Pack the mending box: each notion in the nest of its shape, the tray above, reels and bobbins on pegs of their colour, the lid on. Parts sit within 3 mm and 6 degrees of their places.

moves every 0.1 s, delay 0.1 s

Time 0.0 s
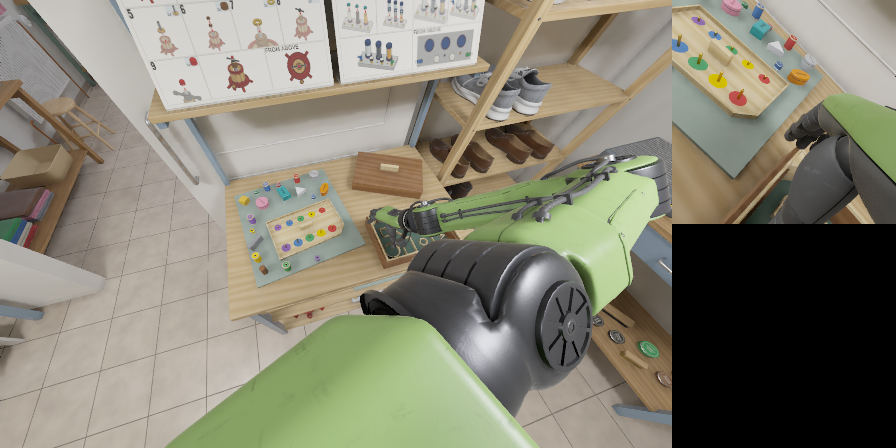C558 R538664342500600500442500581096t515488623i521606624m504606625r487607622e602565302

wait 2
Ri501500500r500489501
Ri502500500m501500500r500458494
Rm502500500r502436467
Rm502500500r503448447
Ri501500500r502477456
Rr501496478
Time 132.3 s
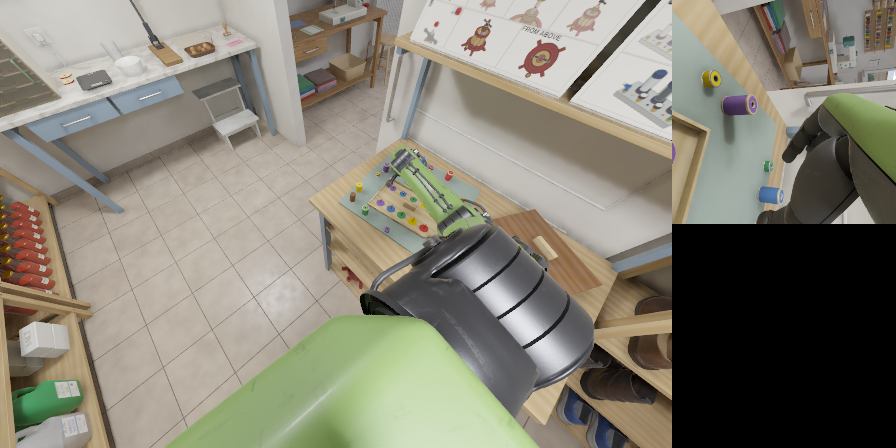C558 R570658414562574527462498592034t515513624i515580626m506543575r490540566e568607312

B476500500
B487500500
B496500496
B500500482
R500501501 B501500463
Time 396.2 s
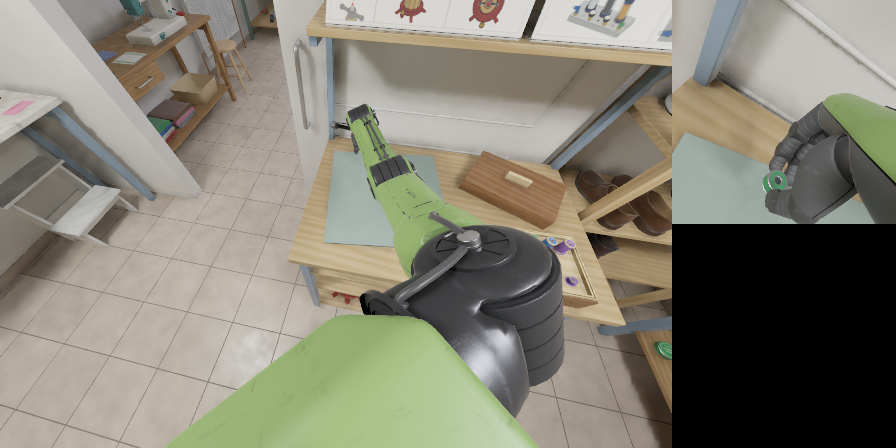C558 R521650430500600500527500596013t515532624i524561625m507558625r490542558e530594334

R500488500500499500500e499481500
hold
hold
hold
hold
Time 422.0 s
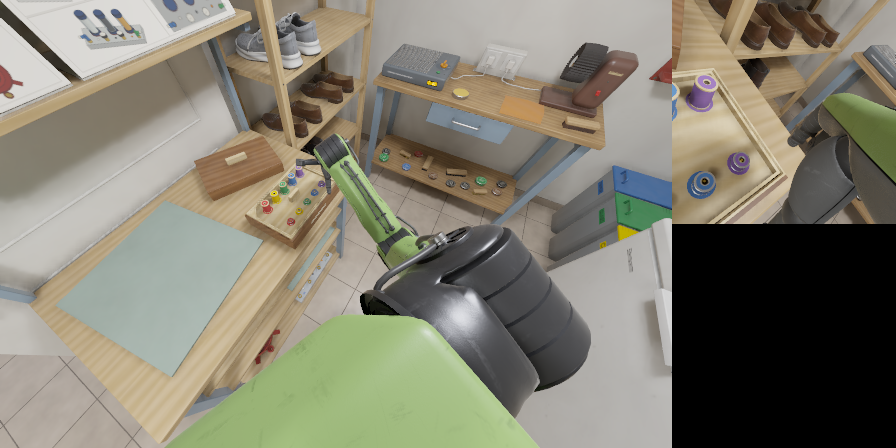C558 R496640382500600499507500600066t515491624i515602625m506543574r490540566e538622305

R534491503501519501500
R533491503501519501500
R531491504502519501500
R531492503502519501500
R531492503502519500500
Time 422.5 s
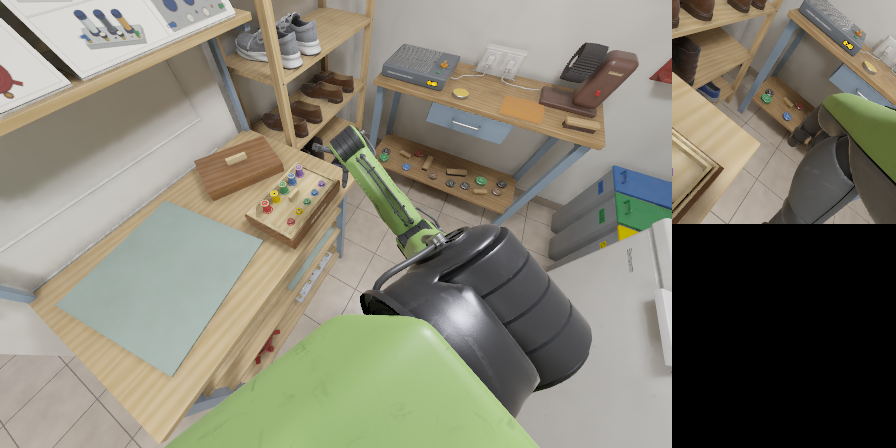C558 R513635383498600502541499591066t515492624i515602625m506543574r490540566e549617308

R531491503502519500500
R530491503502519500500
R530492502503519500500
R531491502504518499500
R533491502505518498500
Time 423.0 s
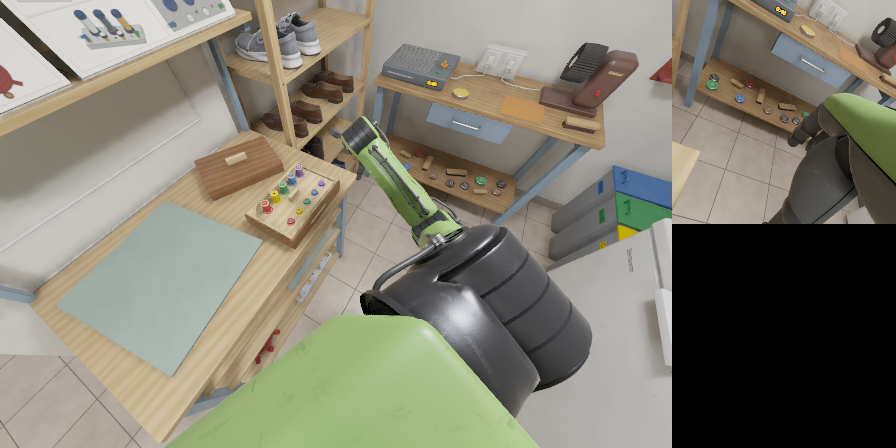C558 R529631385498600507570496572066t515492624i515602625m506543574r490540566e558612311

R535490503505518498500
R537490503506518497500
R540490504508517496500
R542489504509516495500
R545488504510516494500
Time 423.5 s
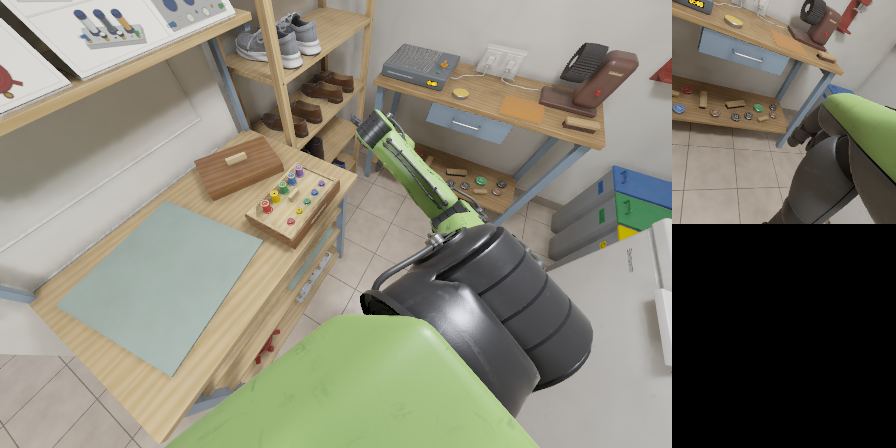C558 R547626387506598518588486545066t515492624i515602625m506543574r490540566e568605313

R546488504509516493500
R547488505508516493500
R548487506508516493500
R548488507507517494500
R547488508505518496500
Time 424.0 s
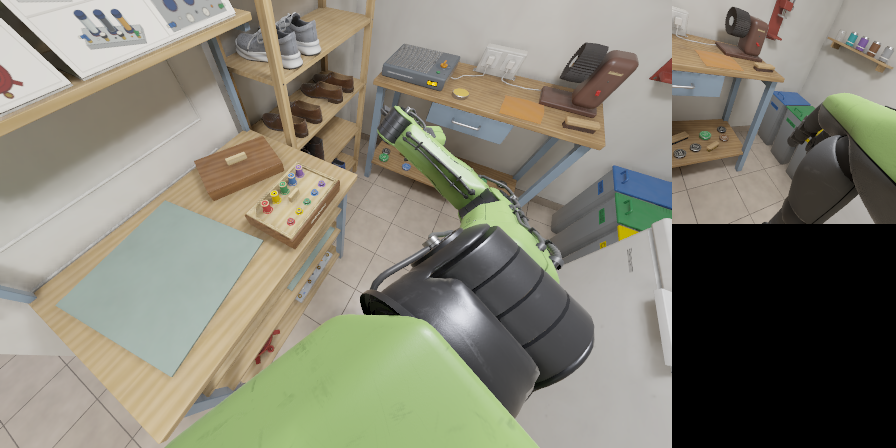C558 R572620390524593529595471515066t515492624i515602625m506543574r490540566e579595313

R543489508504518499500
R539489507503519501500
R535491506503519502500
R532491505504518504500
R529491503504517504500
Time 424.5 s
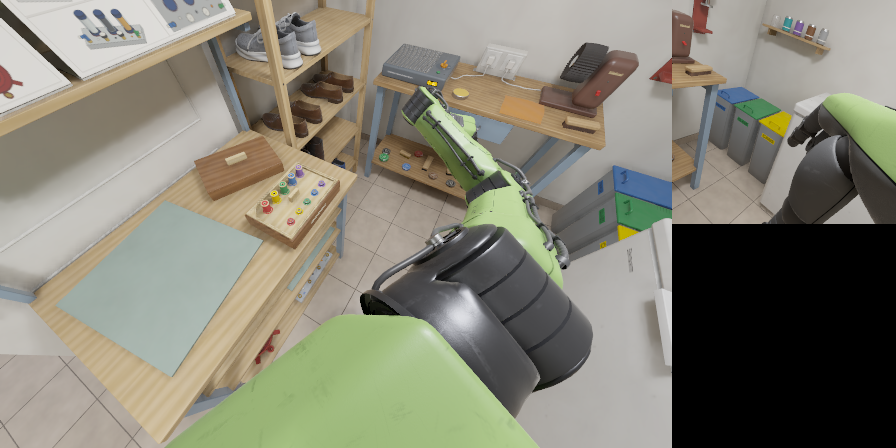C558 R594614394534591525593470481066t515492624i515602625m506543574r490540566e579588318

R527491501504517505500
R527490499504518506500
R527490498505518506500
R530489499505517506500
R535488499507515507500
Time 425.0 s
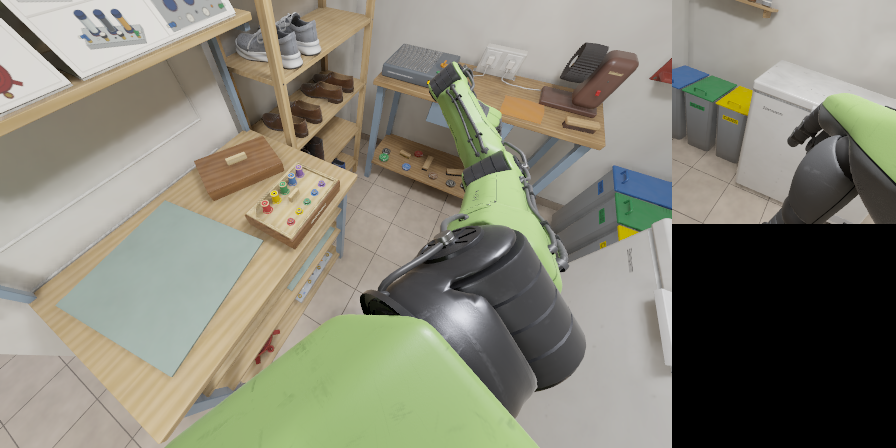C558 R609610395532592521584482450066t515492624i515602625m506543574r490540566e576582324

R544486501508511506500
R549486502509506504500
R550486503508500501500
R546487503507496499500
R539488503506494498500
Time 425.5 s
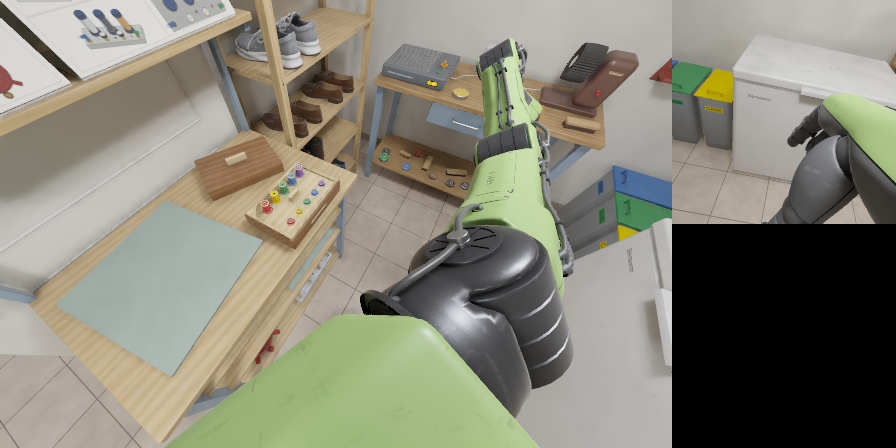C558 R632603396527592528576497435066t515492624i515602625m506543574r490540566e578570328

R532490503504494498500
R519494502503496498500
R507497502501498498500
R500499501
hold
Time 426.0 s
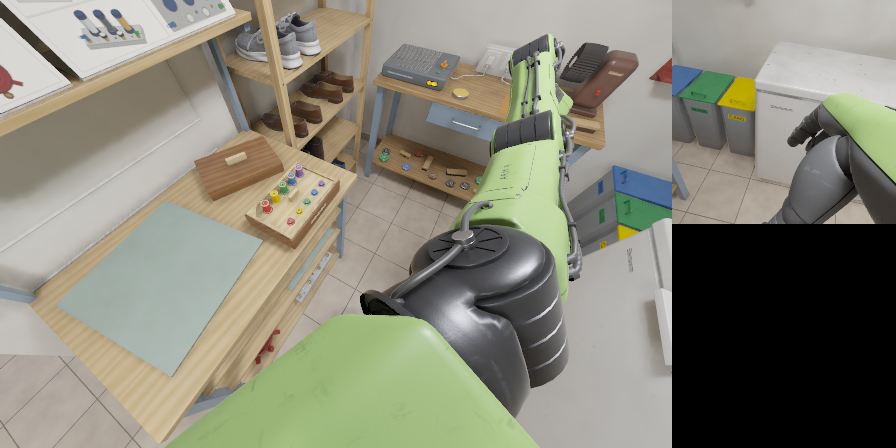C558 R645600397527589536581500441066t515492624i515602625m506543574r490540566e581564327

hold
hold
R500501500
R500505500e500505500
R500512500e500512500
R499518500e500518500
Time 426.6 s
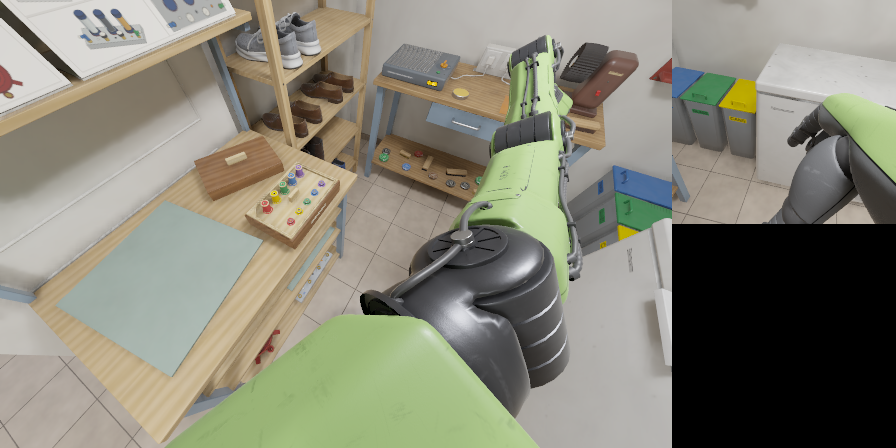C558 R645600397528589536581499441066t515492624i515602625m506543574r490540566e581565327

R500523500e499521500
R500525500e499522500
R500523500e499521500
R499520500e500520500
R499518500e500519500
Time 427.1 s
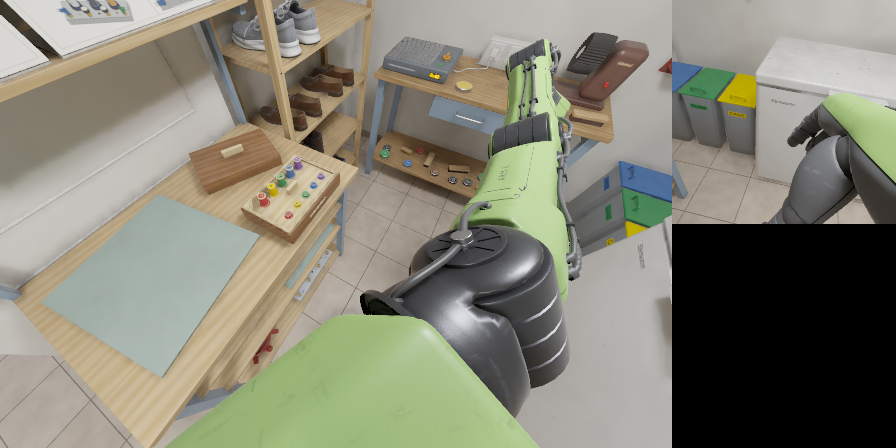C558 R645602397528589536581499441066t515492624i515602625m506543574r490540566e580565327

R499518500e500519500
R500517500e500519500
R500519499e500520500
R500520499e500521500
R500521500e500521500
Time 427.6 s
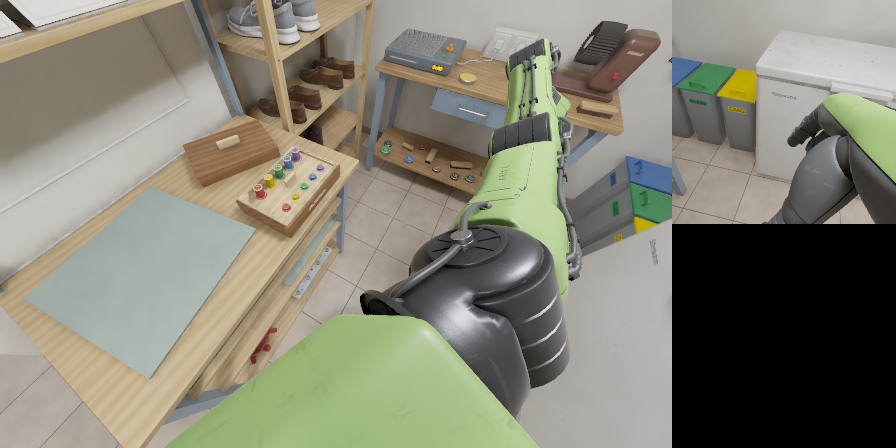C558 R645601397528589536581499441066t515492624i515602625m506543574r490540566e581565327

R500520500e500520500
R499519500e500520500
R499519500e500520500
R500519500e500520500
R500520500e500520500
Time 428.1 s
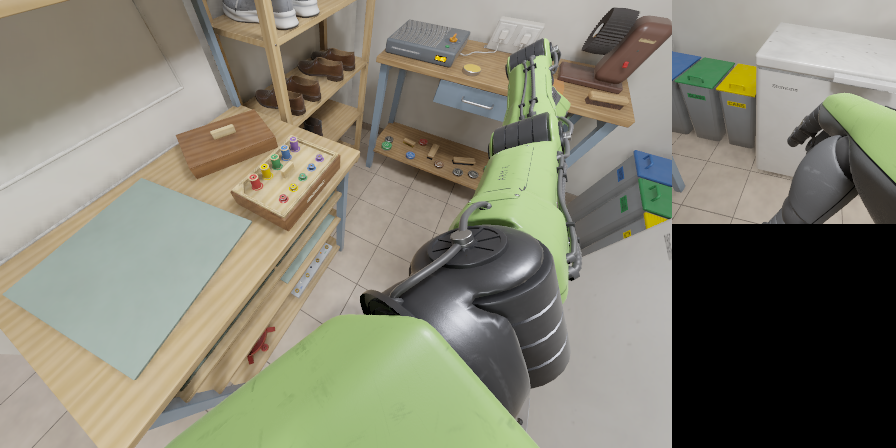C558 R645601397528589536581499441066t515492624i515602625m506543574r490540566e580565327

R500518499e500520500
R500514499e501519500
R500507500e501512500
hold
hold
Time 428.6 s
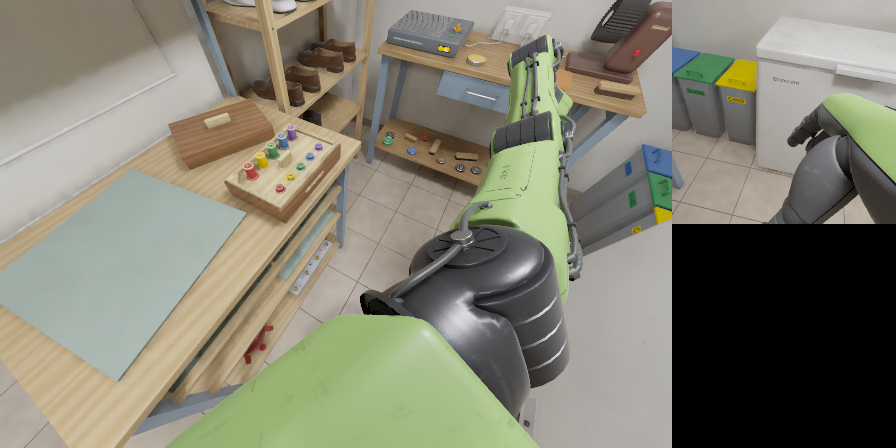C558 R645599397527589536581499441066t515492624i515602625m506543574r490540566e581565327

hold
hold
hold
B500500502
B500500508
B500500518
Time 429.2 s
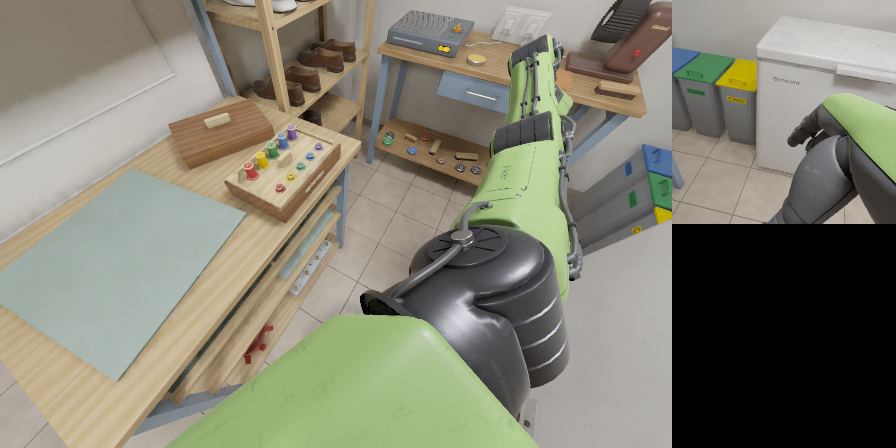C558 R645600397528589536581499441066t515492624i515602625m506543574r490540566e581565327

B500500528
R498500501500500500500 B500500537
B500500544
R498499500 B500500552
R498499500 B500500559
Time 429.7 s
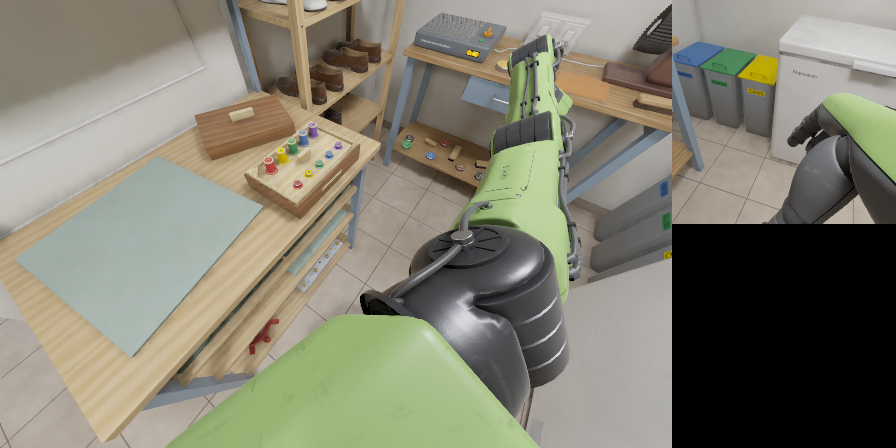C558 R645600397527589536581499441066t515492624i515602625m506543574r490540566e581565327

B500500565
B500500571
R499500500 B500500576
B500500580
B500500583
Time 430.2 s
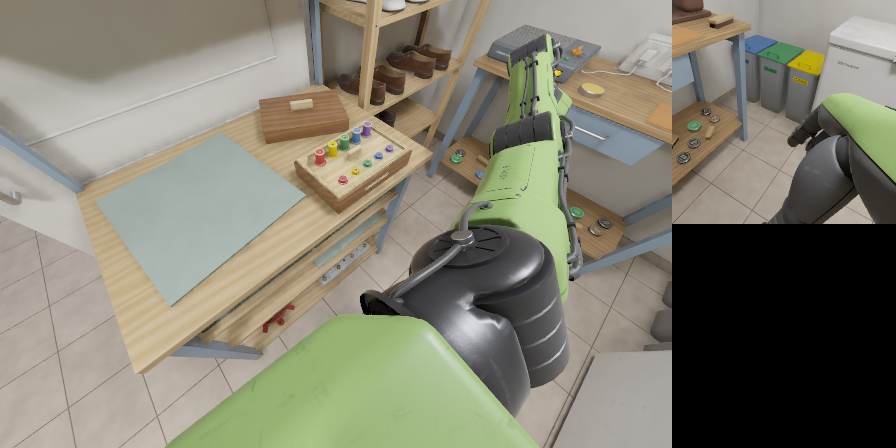C558 R644600397527589536581499441066t515492624i515602625m506543574r490540566e581565327

R499499501 B500500584
B500500585
B500500586
B500500585
B500500583
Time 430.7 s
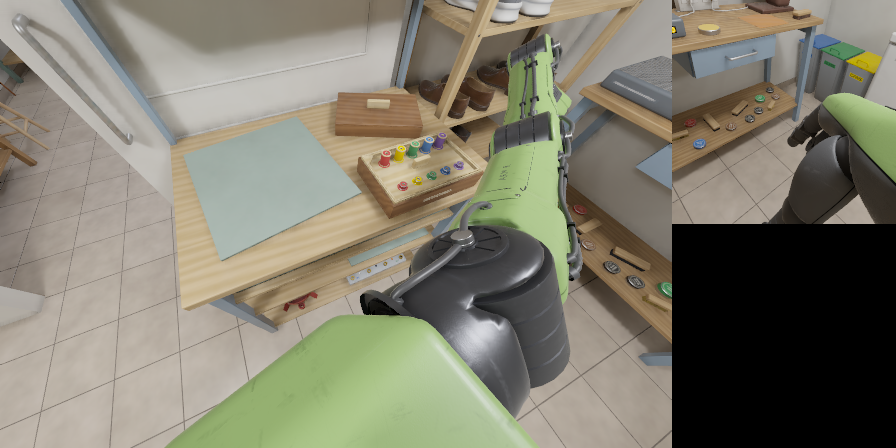C558 R644600397527589536581499441066t515492624i515602625m506543574r490540566e581565327

B500500580
B500500575
B500500571
R500500499 B500500565
R501500499 B500500558
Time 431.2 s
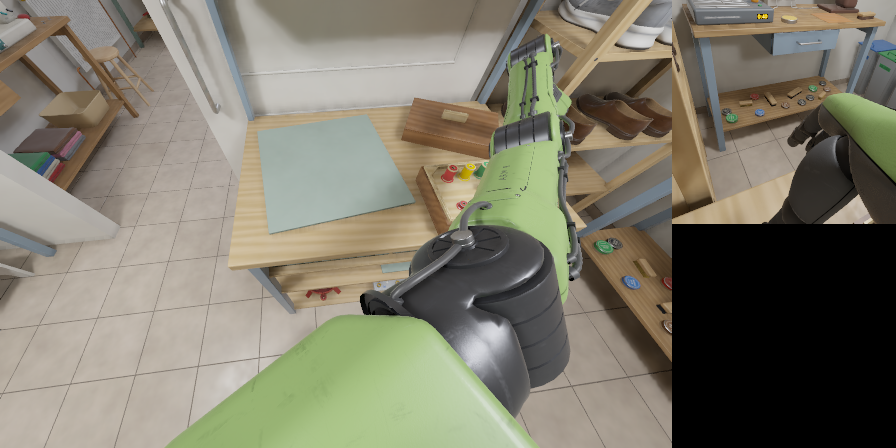C558 R644599397527589536581499441066t515492624i515602625m506543574r490540566e581565327

B500500550
B500500543
B500500535
R501499499 B500500526
B500500517
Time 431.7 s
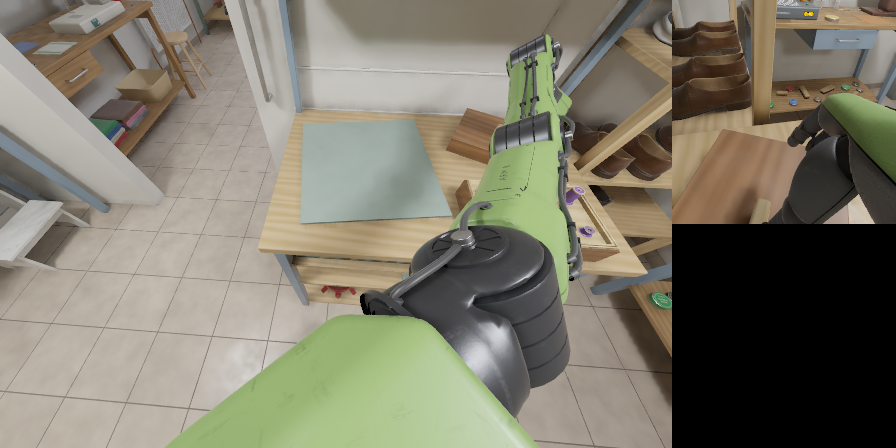C558 R645600397527589536581499441066t515492624i515602625m506543574r490540566e581565327

R502500499 B500500508
R502500499
hold
hold
hold
